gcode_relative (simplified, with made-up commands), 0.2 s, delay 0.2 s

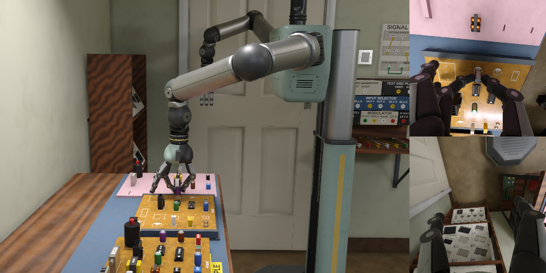R 390 -395 1023, 0 0 -100, 0 100 0, 126, tips 0 -75 145, 23 74 147, 0 74 147, -23 74 147. L 484 337 821, 1 0 -100, -100 -1 -1, 10, tips 0 15 144, 23 -78 145, 0 -13 146, -23 -80 144. Base. Camera 410 1599 1237, -1 -98 -19, -100 0 1

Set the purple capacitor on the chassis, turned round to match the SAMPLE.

T2 G91 G1 X0.0 Y-0.8 Z0.3 A0.0 B0.0 C0.0 S0.0
